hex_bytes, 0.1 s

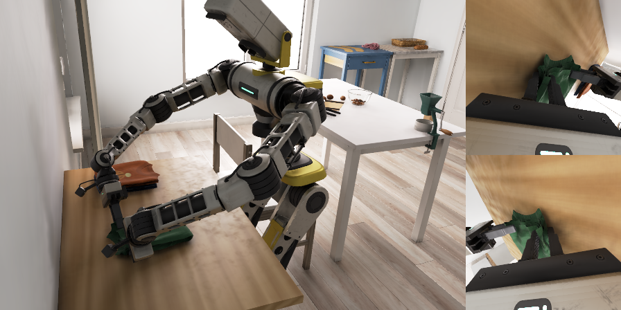R -320 688 1002, 35 74 -57, -38 67 64, 19. L -258 687 897, -34 74 57, -38 -67 64, 19. Base. Camera 710, 1 41 91, 100 -3 0

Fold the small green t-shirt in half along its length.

7F98047F38758017FDD3E8098067F8765802807D2F800800800
